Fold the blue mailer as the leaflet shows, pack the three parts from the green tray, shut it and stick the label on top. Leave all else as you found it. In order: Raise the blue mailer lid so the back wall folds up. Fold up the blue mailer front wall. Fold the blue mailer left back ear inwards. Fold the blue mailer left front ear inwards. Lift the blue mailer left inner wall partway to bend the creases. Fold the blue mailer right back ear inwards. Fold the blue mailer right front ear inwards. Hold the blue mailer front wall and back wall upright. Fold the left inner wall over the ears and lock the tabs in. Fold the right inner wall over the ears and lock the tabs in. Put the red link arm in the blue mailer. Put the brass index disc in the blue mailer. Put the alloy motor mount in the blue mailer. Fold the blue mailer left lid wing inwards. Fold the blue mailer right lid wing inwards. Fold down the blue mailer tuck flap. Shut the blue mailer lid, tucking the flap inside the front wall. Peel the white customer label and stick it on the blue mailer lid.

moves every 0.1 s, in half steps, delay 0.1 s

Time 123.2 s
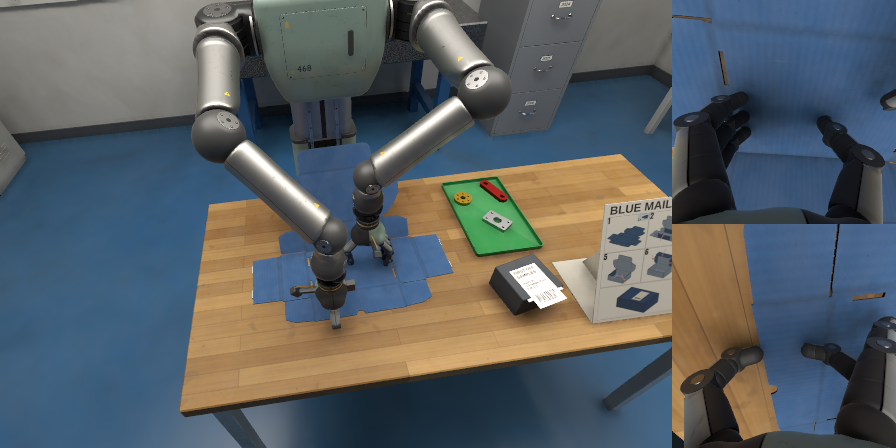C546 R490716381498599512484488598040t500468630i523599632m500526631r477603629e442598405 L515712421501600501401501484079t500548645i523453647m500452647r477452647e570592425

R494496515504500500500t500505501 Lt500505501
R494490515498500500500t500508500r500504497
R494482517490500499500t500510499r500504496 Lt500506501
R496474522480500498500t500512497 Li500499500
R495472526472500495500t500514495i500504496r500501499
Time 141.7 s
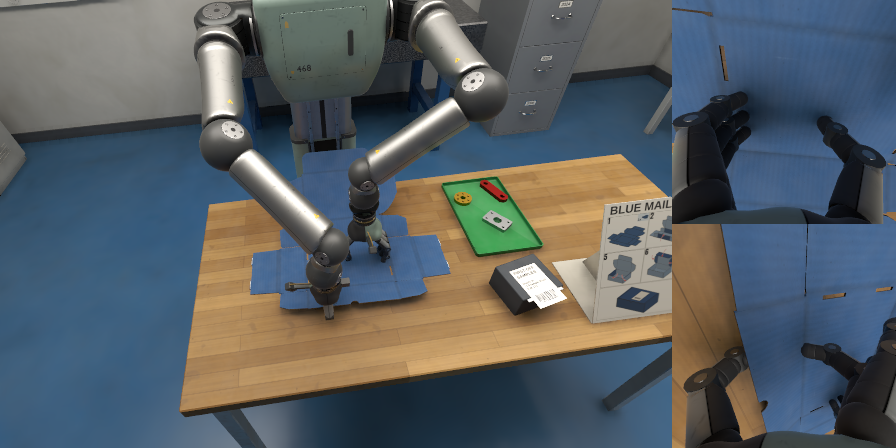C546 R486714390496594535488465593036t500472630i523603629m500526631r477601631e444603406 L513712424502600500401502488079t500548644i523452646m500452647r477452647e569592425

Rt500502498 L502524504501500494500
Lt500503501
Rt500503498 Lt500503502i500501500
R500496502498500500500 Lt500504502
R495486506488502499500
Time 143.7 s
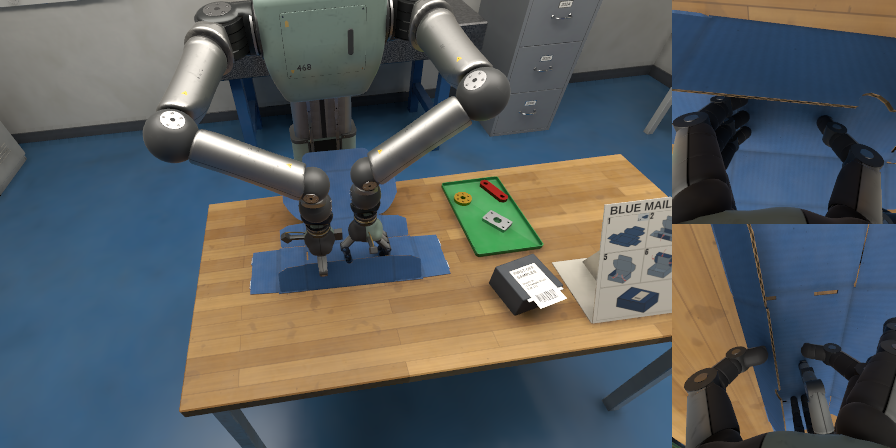C546 R484704412499599511490489599034t500474628i523603629m500526631r477601631e420596405 L513712424500600501401500488079t500549645i523452646m500452646r477453647e570592425

Rt500503500 Lt500509500
Rt500502500
R499494490 Lt500509500r500499500
R501482472t500501500
R498468451498500500500 Lt500509500
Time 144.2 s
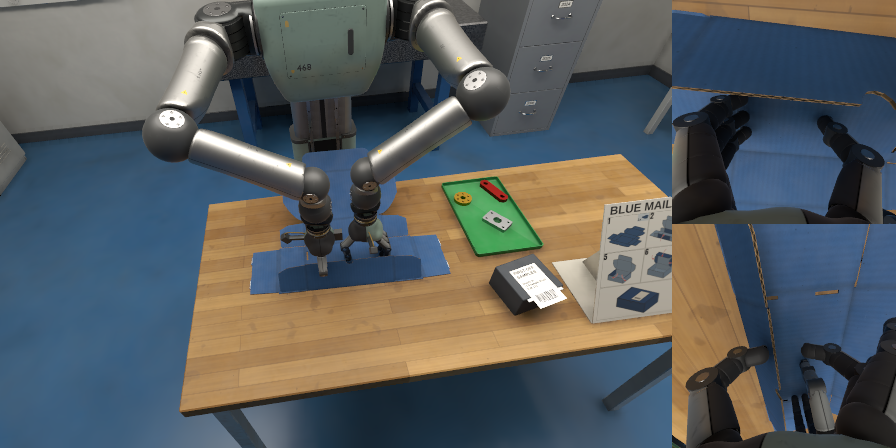C546 R484702410499599511490489599033t500475628i523603629m500526631r477601631e420596405 L513712424500600500401500488079t500549645i523452646m500452646r477453646e570592425

R491458437496500500500t500500501
R473454433490502499500t500499500 L500524504
R457456439484500498500 Lt500510500r500498501
R454462448484500498500t500498500
R462472461488500499500 Li500499500
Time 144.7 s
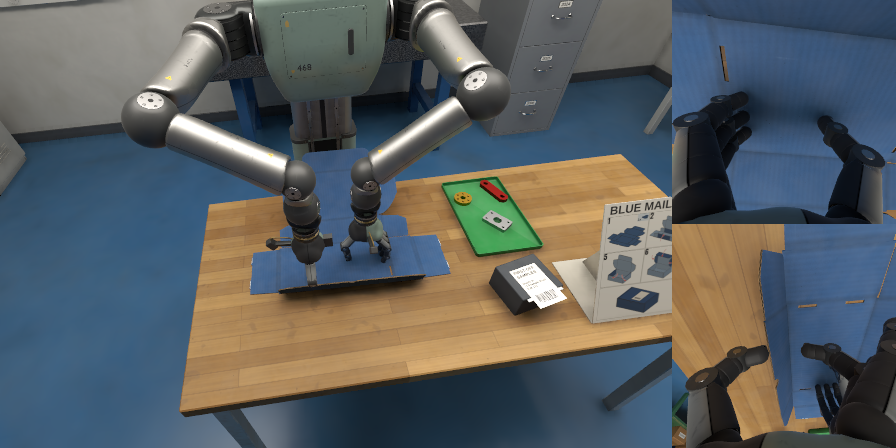C546 R477691393500600502490498599034t500474629i523603629m500526631r477601630e414588404 L513712424500600500401500488079t500549645i523452646m500452646r477453646e570592425

R477484475492500501500
Lr500497501
R500498498498500500500
hold
hold
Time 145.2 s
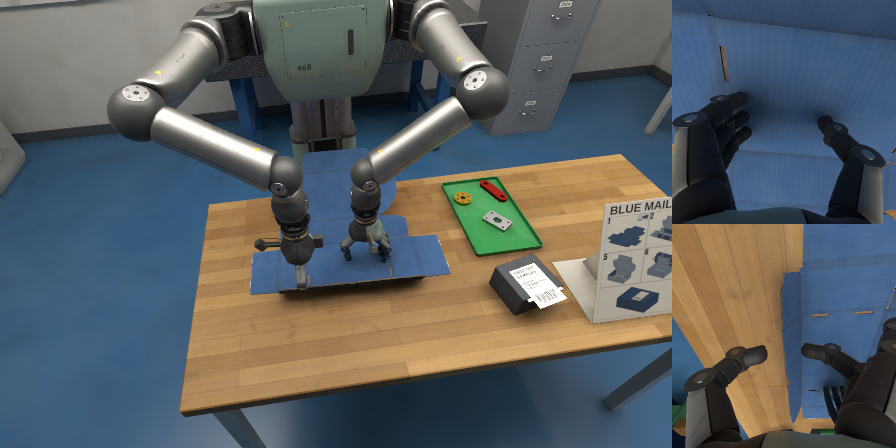C546 R473688389500600497490503599035t500473629i523603629m500526631r477601630e409584405 L513712424500600501401501488080t500549645i523452646m500452646r477453646e570592425

Rt500497504i500498502m500503503r500499500 Lr500496501
Rt500485513i500490508m500515512r500493506
Rt500467518i500480514m500533517r500482512
Rt500459513i500476515m500541512r500482511
Rt500466505i500480511m500529505r500481510
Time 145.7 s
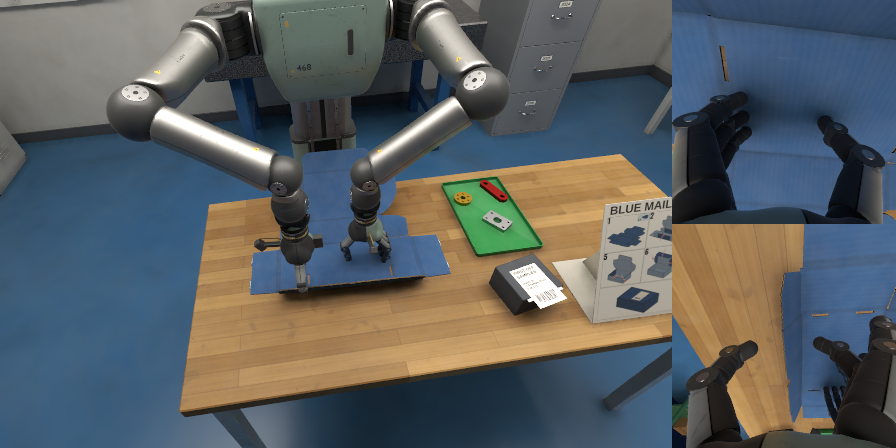C546 R473688389500600497490503599077t500454644i523590639m500549646r477589639e409584405 L513712424501600501401501488080t500549645i523452646m500452646r477453647e570592425

Rt500480499r500488505 Lr500495500
Rt500490498m500507499 Lt500511500
hold
R498500502t500499499i500498500m500501499r500499500
R487498509501496494500t500504500i500495500m500495500r500496500 Lr500494501
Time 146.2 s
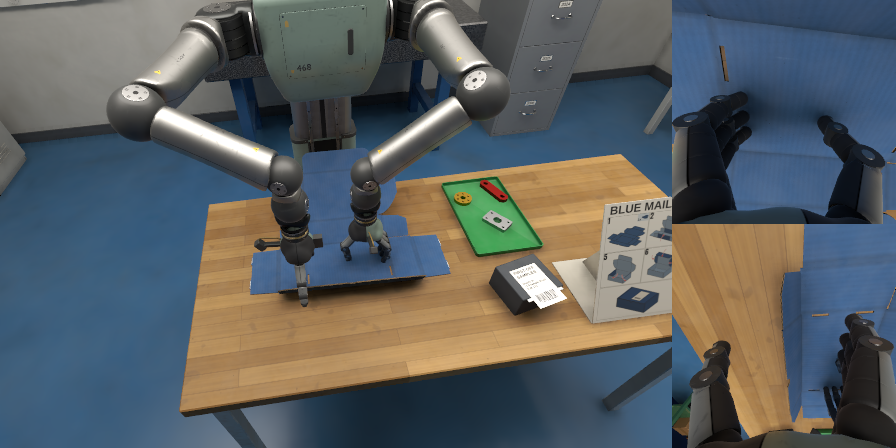C546 R473688389500600497490503599126t500425645i523575647m500573647r477574646e409584405 L513712424500600500401500488080t500549645i523452646m500452646r477453646e570592425

R471492521501492488500t500507500i500492500m500492500r500492500
R452486535502488480500t500510500i500491500m500490500r500490500
R436480545501482472500t500510500i500490500m500490500r500490500e373494558
R430478550500480468500t500508500i500490500m500489500r500490500e358494580
R430480552500480468500t500507500i500489500m500489500r500489500e366500595 Lr500493500
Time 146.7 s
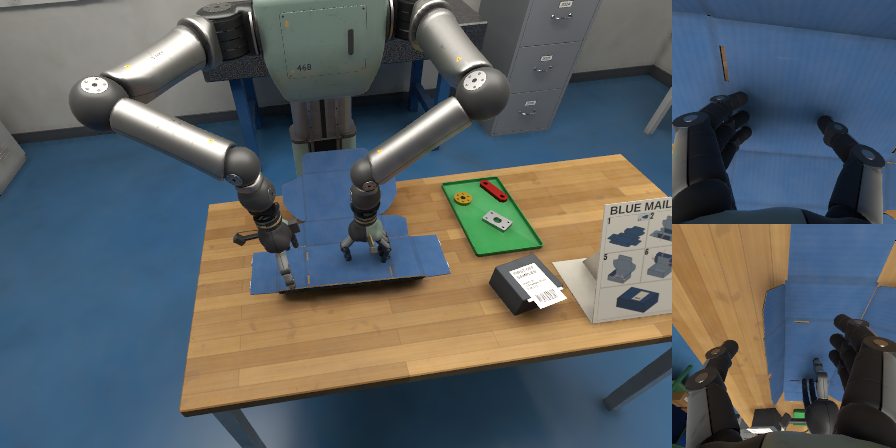C546 R462685398518598498479505598106t500437646i523562647m500560647r477562647e388584414 L513712424501600501401501488080t500549645i523452646m500452646r477453647e570592425

R432482553499480470500t500506499i500489500m500489500r500489500
R432480551497480470500t500506499i500489500m500489500r500489500
R432482553496480467500t500507499i500489500m500489500r500489500
R435486557494480467500t500508500i500489500m500489500r500488500
R440492564490480465500t500509500i500489500m500489500r500488500 Lt500512500
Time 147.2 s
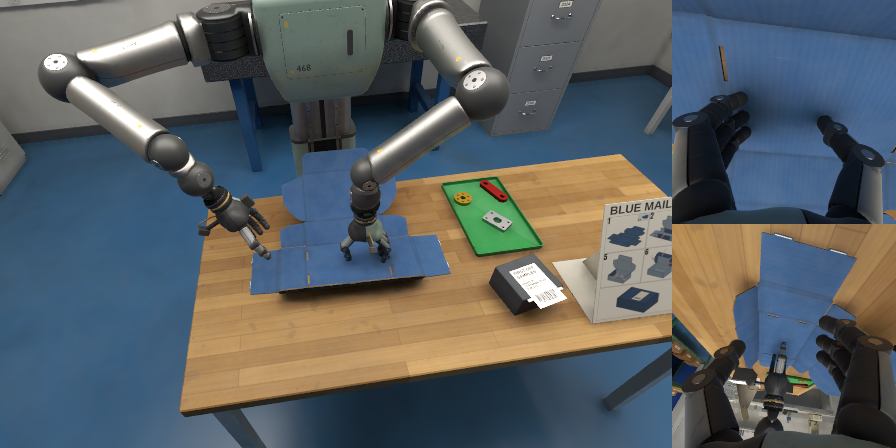C546 R446680411544590501466515593083t500445645i523547647m500545647r477547647e356584445 L513712424500600500401500488079t500549645i523452646m500452646r477452647e570592425

R452500571486482460500t500510500i500488500m500488500r500488500
R465510579483484458500t500510500i500488500m500488500r500488500
R477520582478484459500t500510500i500488500m500494500r500489500
R485526583476486459500t500509500i500495500m500495500r500495500
R489528581476488459500t500510500i500495500m500496500r500496500e497490530
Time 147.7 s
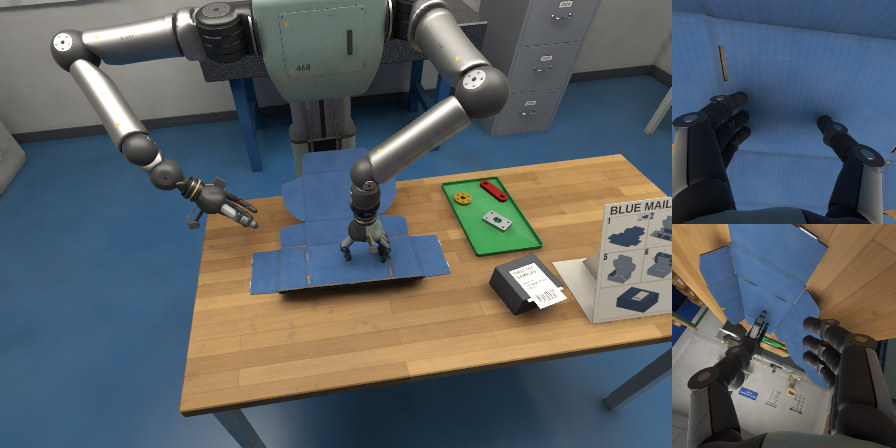C546 R435681434576565499462545581054t500458645i523529647m500530647r477528647e345584479 L513712424500600500401500488079t500549645i523452646m500452646r477452647e570592425

R490528583476490459500t500511500e498494496
R490528583476492459500t500502500e501508470
R493528582474494461500t500509498i500494499m500494499r500494499e507530453
R495528580474496463500t500502500i500500499m500499500r500499500e514556445
R506528575476496465500t500505500i500501500e520580450 Lt500513500
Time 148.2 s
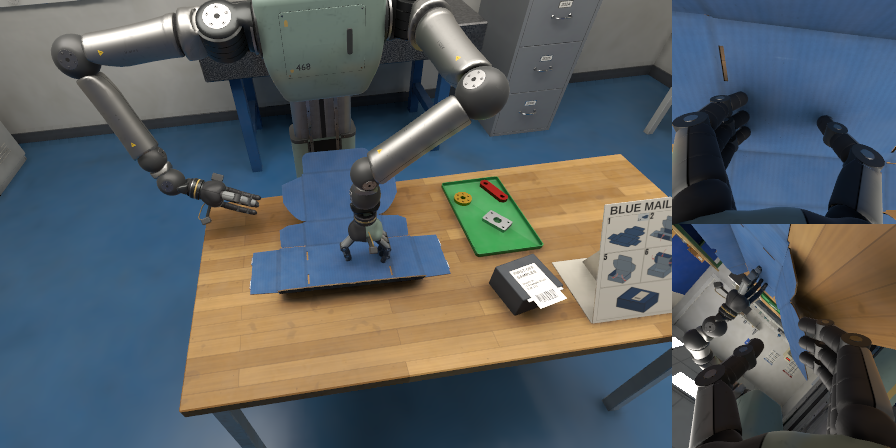C546 R432688456595532494479574564038t500468645i523524647m500524647r477524646e345586477 L513712424500600500401500488079t500549645i523452646m500452646r477452647e570592425

R524532569480498467500t500505499i500499499m500499499r500499499e526602465
R542530557485500474500t500513496i500494498m500494498r500494498
R548524534t500502500i500501500m500501500r500501500
R535514508m500503501
R516506500 Lr500495500
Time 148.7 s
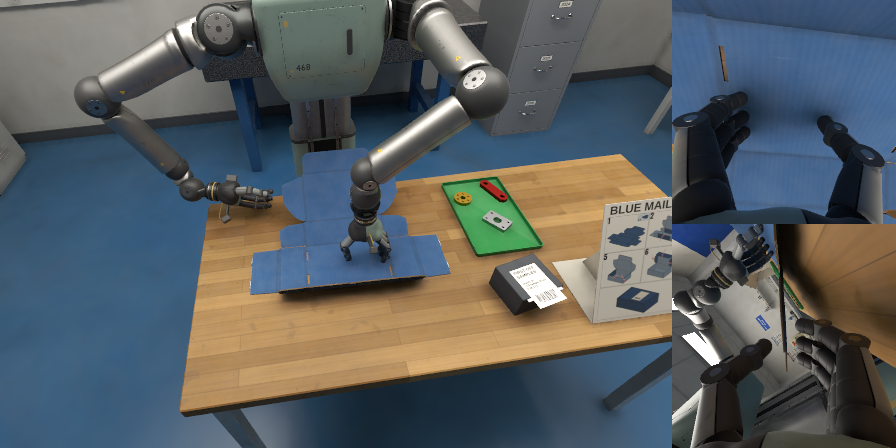C546 R440695469599511493495584553028t500476643i523522646m500522646r477522646e351607468 L513712424500600500401500488079t500549645i523452646m500452646r477451647e570592425

hold
hold
hold
R500498500 Lr500496500
R508498501
R534500504
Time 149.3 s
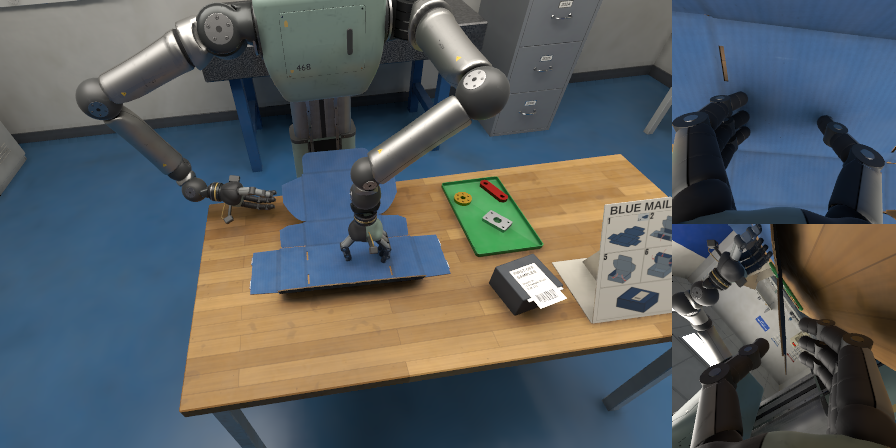C546 R441695469599511492495584554034t500473645i523525646m500525647r477525646e351608468 L513712424500600500401500488079t500549645i523452646m500452646r477451646e570592425

R560500507 Lr500496501
R570498506
R572496506 Lt500512500
R572498508
R564494505502502500500 Lr500496500
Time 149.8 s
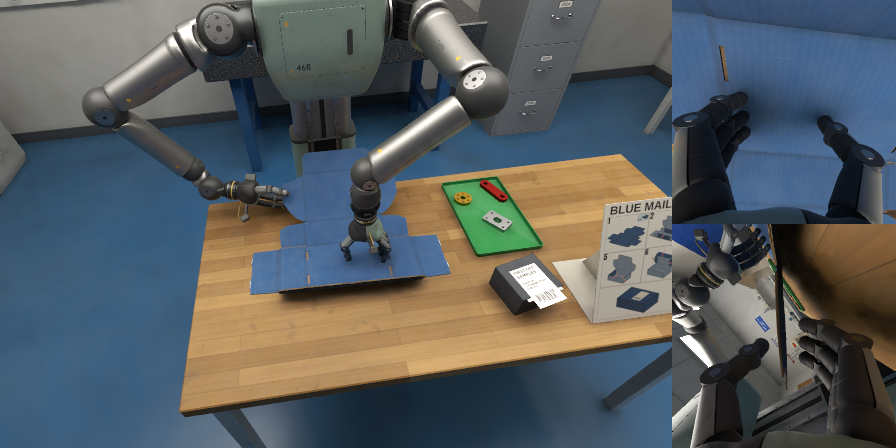C546 R456695471599511493495584554034t500473645i523525646m500525647r477525646e354614465 L513712424500600500401500488079t500549645i523452646m500452646r477452647e570592425

R539480490510502501500
R515464472520500502500
R505456460530498503500 Lr500497500
R503456452538500504500
R504456444544500505500
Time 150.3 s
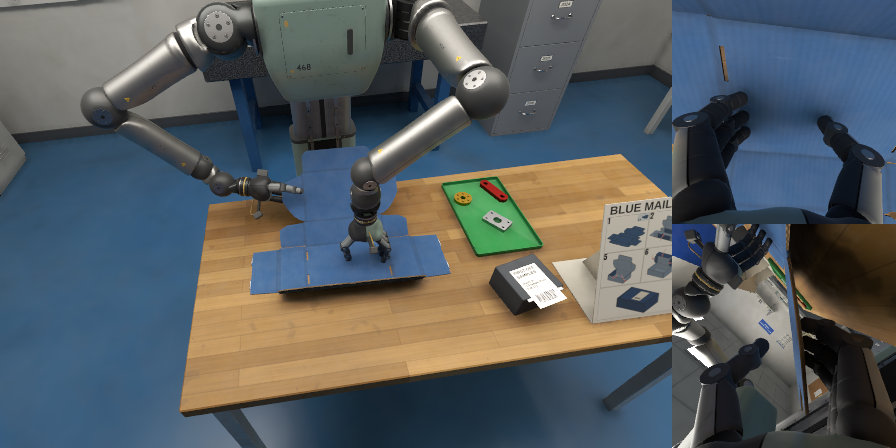C546 R465688466599513494494576565034t500473645i523525646m500525647r477525646e354611463 L513712424500600500401500488079t500549645i523452646m500452646r477452647e570592425

R507456434550500506500
R508462430552500506500e495464487
R508468426554500506500 Lr500497501
R509476423554500504500
R509484424552500504500
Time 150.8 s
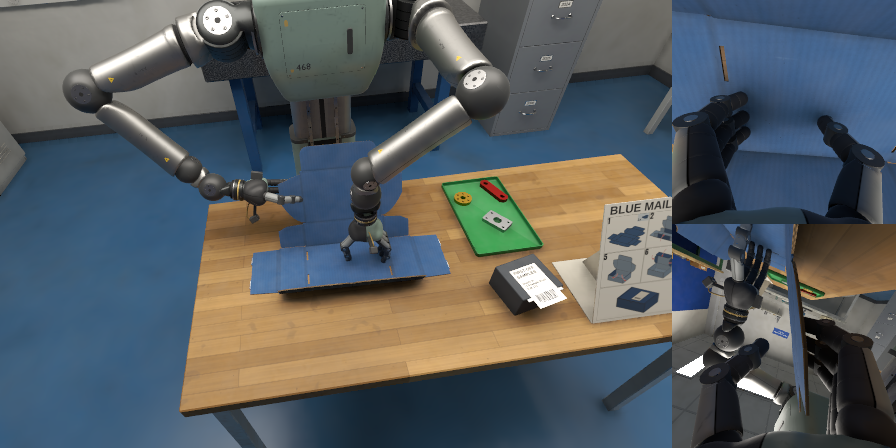C546 R467677448598520501491538592034t500473645i523525646m500525647r477525647e351600461 L513712424500600500401500488079t500549645i523452646m500452646r477452646e570592425

R507492434544500505500
R507496453532500504500
R502498496504500500500
R498502538476500497500
R493508564460500495500 Lt500511499
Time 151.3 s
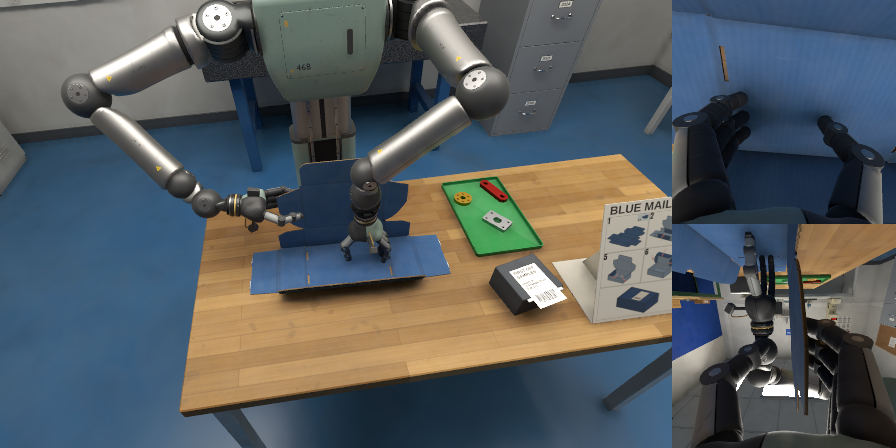C546 R468675435597521508490508599034t500473645i523526646m500525647r477525647e353600457 L513712424500600501401500488080t500549645i523452646m500452646r477452647e570592425

R492512570456500495500
R494520570456500495500
R494526566460500495500 Lt500511500r500498500
R495528562464500496500
R486528555468500496500
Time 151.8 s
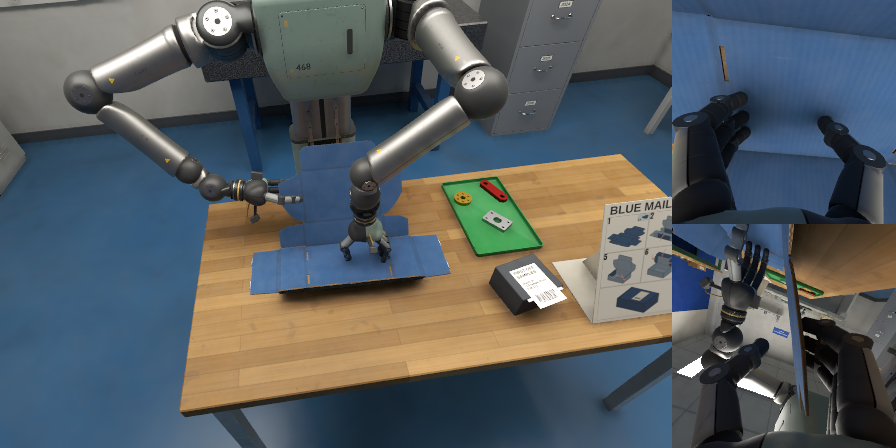C546 R466679453598518501491545589034t500473645i523526646m500525647r477525647e351602463 L513712424501600501401501488080t500549644i523452646m500452646r477452647e570592425

R457516527480500498500
R427506504
R414500492 Lt500510501
R417500488500500504500 Lr500498501
R428500482490498515500
